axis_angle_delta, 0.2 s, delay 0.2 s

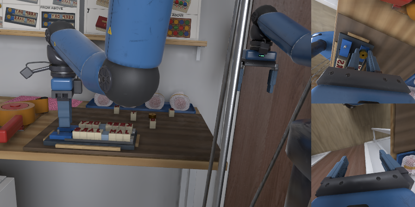R 571 -93 137, 0 0 -100, 0 100 0, 94. L 361 463 49, 0 0 -100, 97 25 0, 24. Base. Camera -300 190 288, 97 4 -25, 6 -100 6

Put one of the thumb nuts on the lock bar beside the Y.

right position: 0.0 0.0 0.0
left position: 0.0 0.1 0.0; rotation: 0.02 -0.01 -1.00 17.1; gripper: 4.0
base: 0.0 0.0 0.0
